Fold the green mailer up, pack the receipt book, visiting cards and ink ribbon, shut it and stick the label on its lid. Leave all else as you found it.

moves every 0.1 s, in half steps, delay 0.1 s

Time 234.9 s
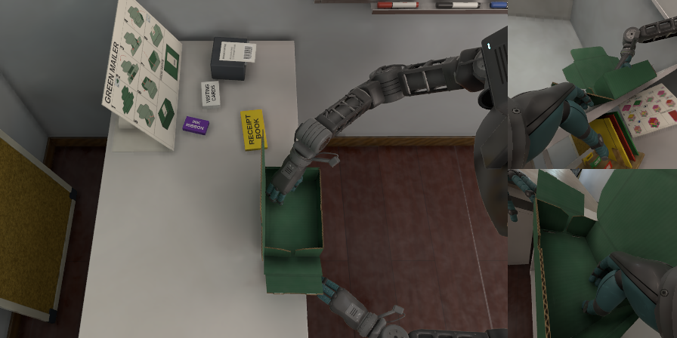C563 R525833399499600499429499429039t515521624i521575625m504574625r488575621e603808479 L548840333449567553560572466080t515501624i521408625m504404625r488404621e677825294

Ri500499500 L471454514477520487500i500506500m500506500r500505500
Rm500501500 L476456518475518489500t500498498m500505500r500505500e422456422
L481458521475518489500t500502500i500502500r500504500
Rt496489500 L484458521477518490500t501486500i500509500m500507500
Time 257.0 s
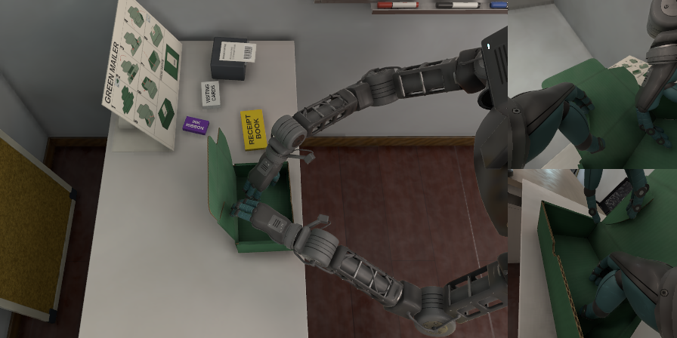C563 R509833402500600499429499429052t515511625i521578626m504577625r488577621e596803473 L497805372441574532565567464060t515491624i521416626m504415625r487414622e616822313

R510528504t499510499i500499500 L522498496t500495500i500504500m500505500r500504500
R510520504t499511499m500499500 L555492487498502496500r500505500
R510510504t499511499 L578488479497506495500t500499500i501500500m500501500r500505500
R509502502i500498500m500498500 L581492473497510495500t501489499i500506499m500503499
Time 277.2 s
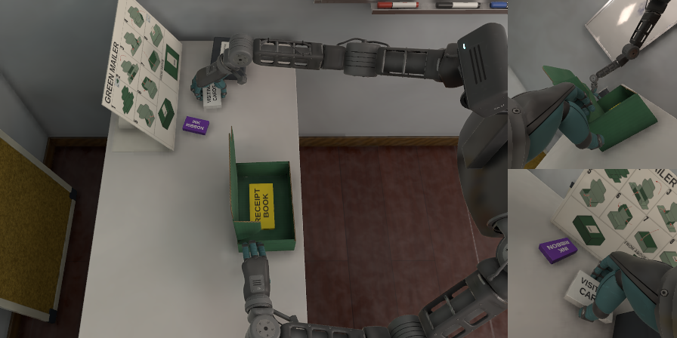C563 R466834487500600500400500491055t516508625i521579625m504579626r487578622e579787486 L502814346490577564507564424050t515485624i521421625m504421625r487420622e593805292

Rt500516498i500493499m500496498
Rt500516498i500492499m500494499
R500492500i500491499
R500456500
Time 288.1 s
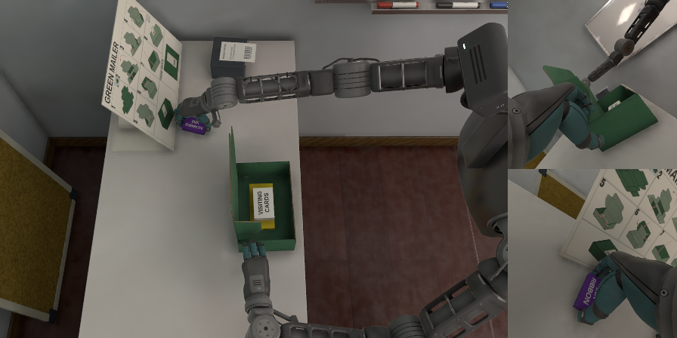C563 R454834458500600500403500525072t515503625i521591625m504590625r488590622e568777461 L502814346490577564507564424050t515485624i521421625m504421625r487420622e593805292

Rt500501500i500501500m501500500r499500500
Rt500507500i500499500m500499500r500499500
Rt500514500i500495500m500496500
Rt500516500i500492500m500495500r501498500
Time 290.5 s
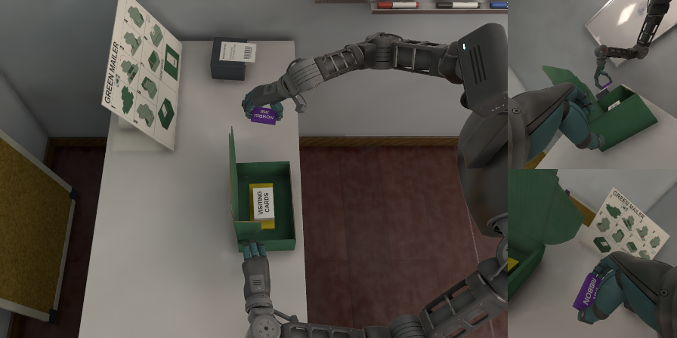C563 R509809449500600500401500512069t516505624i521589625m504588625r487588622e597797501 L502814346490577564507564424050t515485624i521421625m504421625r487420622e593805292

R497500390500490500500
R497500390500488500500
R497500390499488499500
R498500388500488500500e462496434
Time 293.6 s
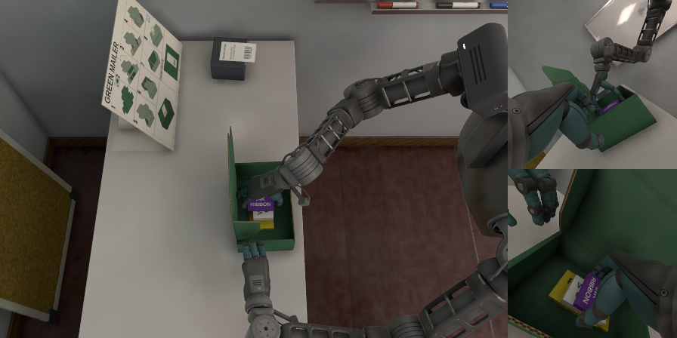C563 R506824389500600500400500496084t515497624i521596625m504598625r487596622e581803462 L502814346490577564507564424050t515485624i521421625m504421625r487420622e593805292

R514420515499498501500
R521438527499494504500
R520466544496488510500
R506488559492480515500
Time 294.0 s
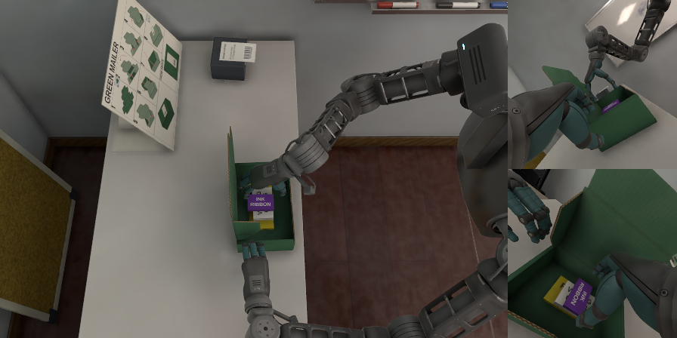C563 R509810392498600499400498494084t515497624i521596625m504597625r487596622e579799465 L502814346490577564507564424050t515485624i521421625m504421625r487420622e593805292

R494498567491474519500
R488502567491472519500
R488504564490472520500
R487504563490472520500
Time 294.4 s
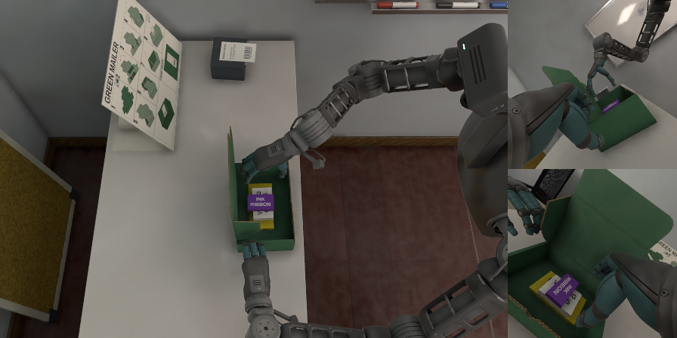C563 R508809404487599493403486479083t515497624i521596625m504597625r487596622e586802481 L502814346490576564507564424050t515485624i521421625m504421625r487420622e593805292

R487504566490472520500
R487504566490472520500
R489504552491480516500
R494502527495490509500
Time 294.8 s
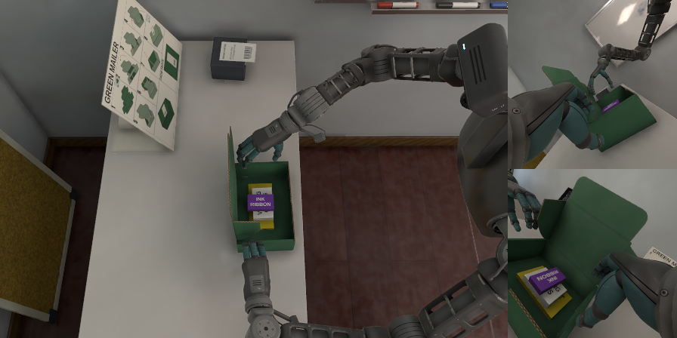C563 R505809416475595482412470462083t515497624i521596625m504597625r487596622e597802496 L502814346490577564507564424050t515485624i521421625m504421625r487420622e593805292

hold
hold
hold
R493502526496488507500t500507500i500494500m500494500r500495500 L513504506
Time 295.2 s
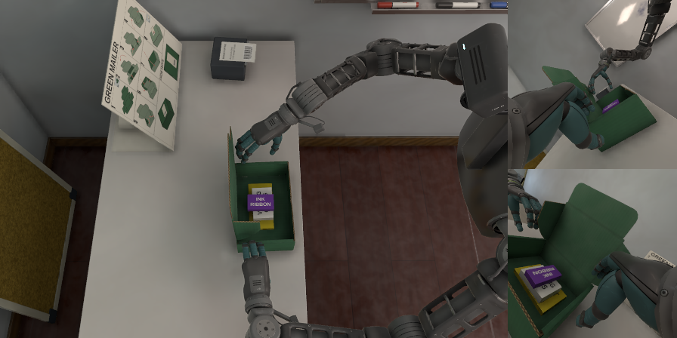C563 R504809420472594479416466459083t515497624i521596625m504596625r487596622e600802500 L502814346490577563507564424050t515485624i521421625m504421625r487420622e593805292

R486504555494476516500 L526506510
R483506576491470522500t500506500i500494500m500494500r500495500 L535508512
R484504575488470522500t499505500i500495500m500495500r500495500 L535510512
R480504571487472523500t500506500m500498500r500495500 L532510510
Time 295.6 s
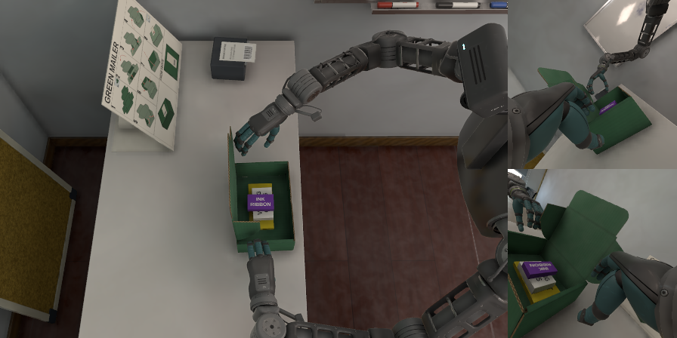C563 R502810428467590472425457449071t516504624i521590625m504591625r487592622e605798507 L506815347489577563507564424050t515485624i521421625m504421625r487420622e597807291

R474502565487474523500t501520499i500489500m500495500 L529510507
R465504549486480522500t500507500i500495500m500498500 L523512507
R453506528484488521500t499496500i500501500 L517518505
R441510503484496521500 L507522501
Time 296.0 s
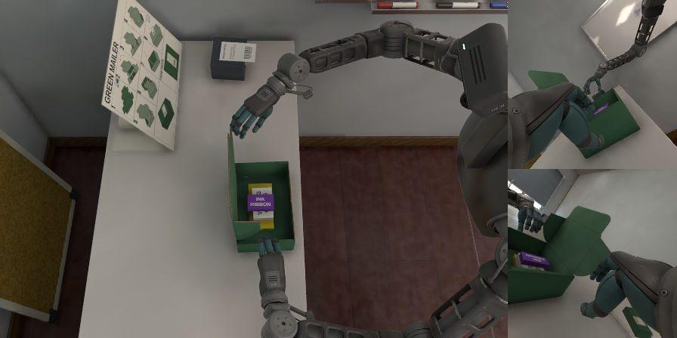C563 R496810440460581458443442443050t516518624i521581625m504586625r487587622e609796511 L512817349489577563507564424050t515485624i521421625m504421625r487420622e602811289

R436510491484502518500t500493500 L501522499
R454508488489504512500m500500501 L500516500
hold
Li500501501
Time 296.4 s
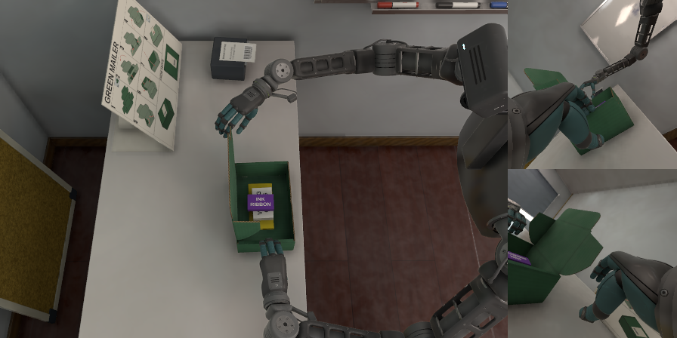C563 R485811440451571449450430449062t515508624i521585625m504586625r487587622e604805500 L513821349489576564507564424051t515485624i521420625m504420625r487420622e604812289

hold
Li500502500m500502500
R503500494 L500512503i500502500
R502500486497498503500 L500520503i500503500
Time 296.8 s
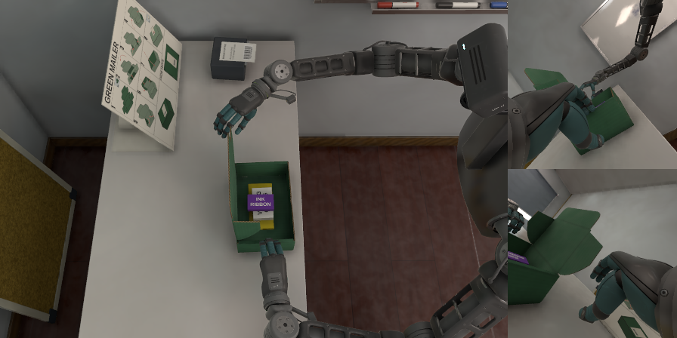C563 R484811440450571450451429449062t515508624i521585625m504586626r487587622e604805500 L513821349489576564507565424051t515485624i521419626m504419625r487420622e604812290

R506502478 L501530501m500503500
R513504477496496502500 L502538504i500504500
R526500483e515502510 L502538507i500506500m500506500
R541498491500498500500i501501500e528498525 L502536510494500497500i499509500m499509500
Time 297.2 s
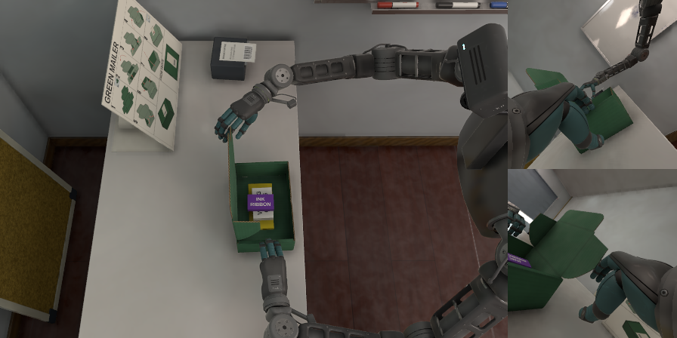C563 R485812436450569448452428450062t515508624i520585625m504586626r487587622e605807498 L513822348489575566506566425056t515485624i522415626m505415625r487420622e604813290

R555494490e535492536 Li499511500m499511500
R560486481503500500500 Li499513499m499512499
R557480473504502498500i502502500 L503532511i499514499m499513499
R549476466505504497500i502503500 Li499515499m499515499
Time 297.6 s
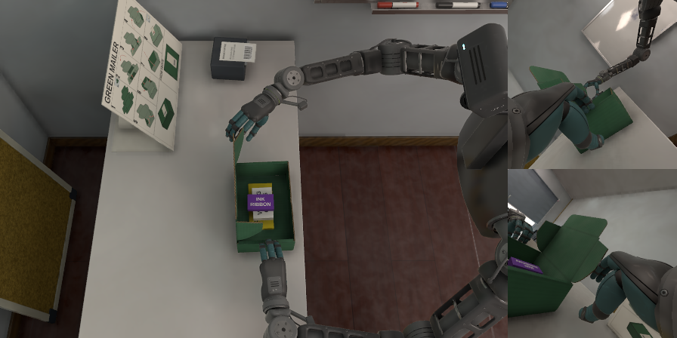C563 R494811433450569447452428450062t515508624i520584625m504586626r487587622e611806504 L513822348489573567505568427056t515485624i522414625m505414625r487420622e604813291

R542478459504504496500 Li499516499m499516499
R535480451503504497500 Li499517499m499516499
R527484443501506499500 Li499517499m499517499
R516488437501510499500 Li499518498m499517499
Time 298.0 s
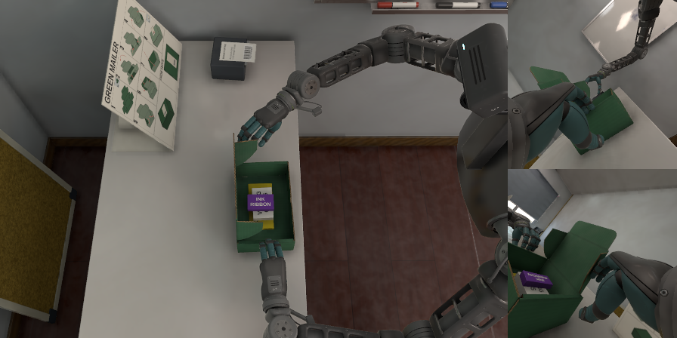C563 R503807425450572451449430450062t515508624i521585625m504586626r487587622e613799511 L513822349489573567505568427054t515485624i521416625m504416625r487420622e604813291

R503492436503512497500i501503500 Li499518498m499517499
R492496437503512497500 Li499518498m500517498
R483500442503512497500 Li499519498m500518498
R474502445501512499500i500503500
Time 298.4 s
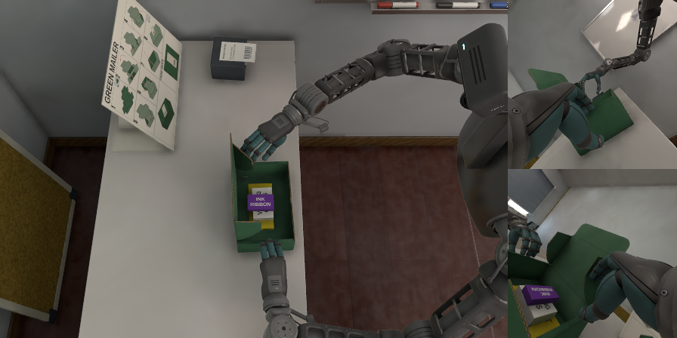C563 R504805413448573456445431453063t515508624i522585625m504586626r487587622e610808501 L513822349489573567505568427053t515485624i521417625m504418625r487420622e604813291

R472504451501512499500 Li500520498m500518498
R471506458501510499500i499500500m500501500 Lm500518498
R478504470503508497500i499498500 Li499520497m500519497
R488502487 Li499520497
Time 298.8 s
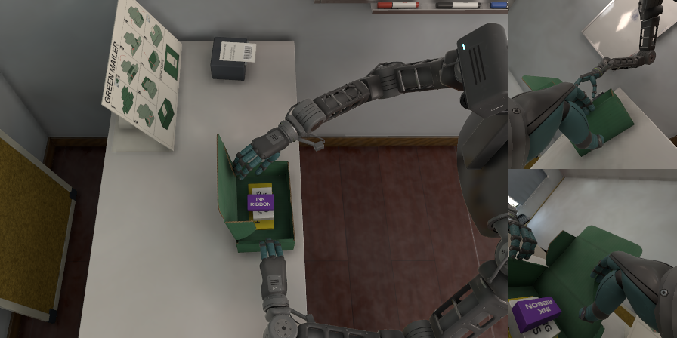C563 R498805403445574460440432457064t515508624i521588625m504586626r487584621e606816486 L513821349489573568505568427052t515485624i521418626m504419626r487420622e604813291

Rr501503500 Li499521496
Rr501504500 Lm500519497
R501502501r500505501 Li499521496m500519497
Lm500519497
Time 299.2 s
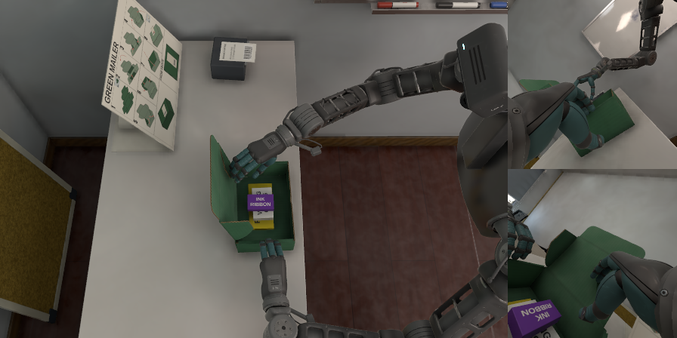C563 R496805401445575462439433458063t515508624i521586625m504586625r488584621e604816483 L513821349489573568505568427051t515485624i521419625m504420625r487420622e604813291

R501502499 Li499521496
Rr500505500
hold
hold
R500502500r499505500
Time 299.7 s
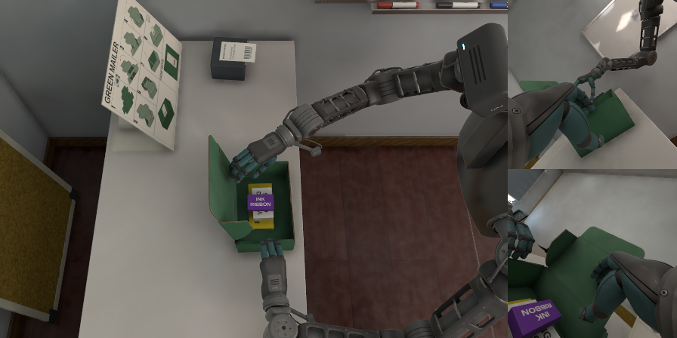C563 R496806401445574462439433458063t515508624i521586625m504586625r488586622e604817483 L513821349489573568505568427050t515485624i521420625m504420625r487420622e604813291

hold
R499500499
hold
Li499521497
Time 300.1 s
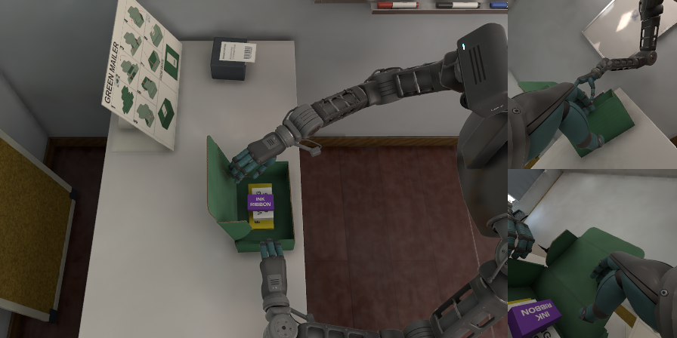C563 R496806401445575462439433458063t515508624i521586625m504586626r487586622e604816483 L513821349489573568505568427050t515485624i521420625m504420625r487420622e604813291

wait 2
R544486499500508500500
R579466498500514500500 Lm500518496
R576444498501516496500 Li499521496
R537426498504512493500
